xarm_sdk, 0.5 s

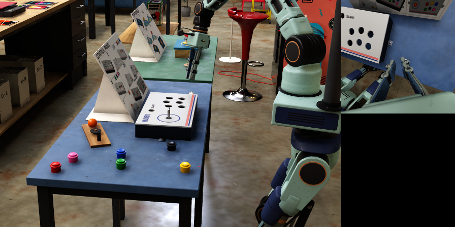R 508 -257 973, 10 26 -96, 67 -73 -13, 19. Base. Camera -77 1731 1579, 30 -89 -36, -94 -33 2
arm.set_servo_cartesian([507.8, -256.9, 973.0, -172.5, -14.5, 40.6])
arm.set_gripper_position(117)
base.move(0.0, 0.0, 0.0)

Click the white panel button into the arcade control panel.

arm.set_servo_cartesian([513.3, -304.3, 970.2, -172.0, -25.1, 59.6])
arm.set_gripper_position(164)
base.move(-0.3, 0.1, 0.0)
